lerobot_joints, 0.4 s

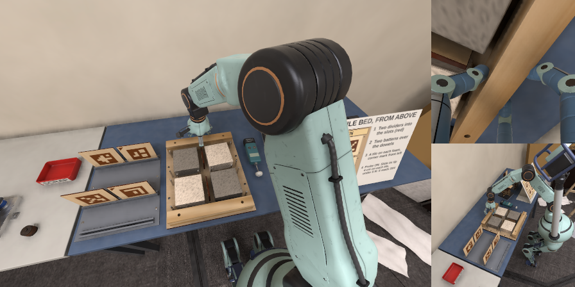R joints -19 27 93 -7 45 25, 506 174 68, 11 1 -99, 99 -2 11, 48, tips 0 -27 149, 28 19 148, -28 20 148. Torso joints 212. Base. Head -12 53. Camera 49 195 627, 59 -12 -79, -20 -98 0
{"j1.pos": -19.3, "j2.pos": 26.7, "j3.pos": 93.2, "j4.pos": -7.0, "j5.pos": 44.6, "j6.pos": 24.6, "grip.pos": 33, "thumb_x.pos": 0.0, "thumb_y.pos": -26.6, "thumb_z.pos": 149.0, "index_x.pos": 28.4, "index_y.pos": 19.2, "index_z.pos": 147.7, "middle_x.pos": -28.4, "middle_y.pos": 19.8, "middle_z.pos": 147.7, "t1.pos": 212.4, "forward.pos": 0.0, "left.pos": 0.0, "turn_left.pos": 0.0, "pan.pos": -11.5, "tilt.pos": 52.6}

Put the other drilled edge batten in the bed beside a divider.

{"j1.pos": -19.3, "j2.pos": 27.2, "j3.pos": 93.6, "j4.pos": -7.0, "j5.pos": 43.6, "j6.pos": 24.8, "grip.pos": 23, "thumb_x.pos": 0.0, "thumb_y.pos": -21.6, "thumb_z.pos": 147.0, "index_x.pos": 27.4, "index_y.pos": 16.2, "index_z.pos": 146.7, "middle_x.pos": -18.3, "middle_y.pos": 8.8, "middle_z.pos": 143.7, "t1.pos": 212.4, "forward.pos": 0.0, "left.pos": 0.0, "turn_left.pos": 0.0, "pan.pos": -11.7, "tilt.pos": 52.6}
